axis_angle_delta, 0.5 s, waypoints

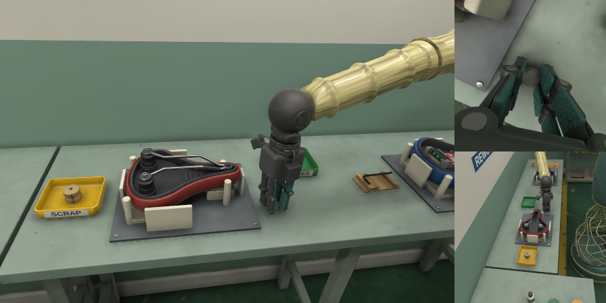R 557 95 18, -1 1 -100, 14 -99 -1, 22. Camera 87 383 511, 78 -27 -56, -30 -95 5

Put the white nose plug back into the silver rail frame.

position: 1.4 2.1 9.3; rotation: -0.01 -0.03 -1.00 12.8; gripper: 0.0
